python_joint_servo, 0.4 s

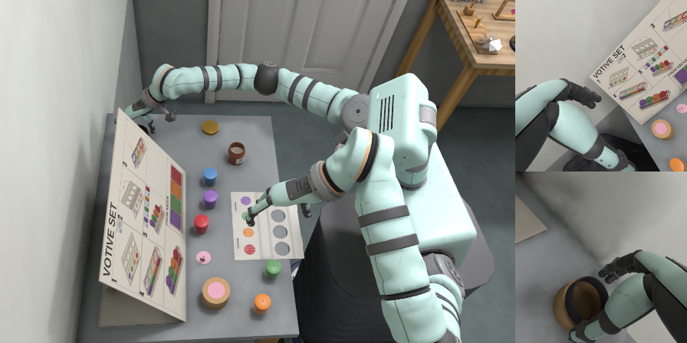R joints 70 62 -33 73 82 -81 44, 707 -365 848, 0 0 -100, 100 0 0, 72, tips 13 -3 104, 18 81 105, 3 82 105. L joints 150 71 -73 107 150 -126 115, 434 129 1194, 0 0 -100, -100 0 0, 81, tips 13 10 103, 18 -89 104, 3 -90 105. Torso joints 123. Camera 610 512 1881, -18 -56 -81, -98 14 12
right.servo_j([1.230, 1.074, -0.575, 1.268, 1.437, -1.412, 0.760])
right.gripper.move(0.072)
right.move_thumb(0.013, -0.003, 0.104)
right.move_index(0.018, 0.081, 0.105)
right.move_middle(0.003, 0.082, 0.105)
left.servo_j([2.618, 1.247, -1.268, 1.867, 2.611, -2.203, 2.006])
left.gripper.move(0.081)
left.move_thumb(0.013, 0.010, 0.103)
left.move_index(0.018, -0.089, 0.104)
left.move_middle(0.003, -0.090, 0.105)
torso.move(0.123)

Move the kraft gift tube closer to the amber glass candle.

right.servo_j([1.215, 1.067, -0.576, 1.265, 1.422, -1.391, 0.752])
right.gripper.move(0.045)
right.move_thumb(0.013, 0.010, 0.105)
right.move_index(0.018, 0.070, 0.106)
right.move_middle(0.003, 0.070, 0.105)
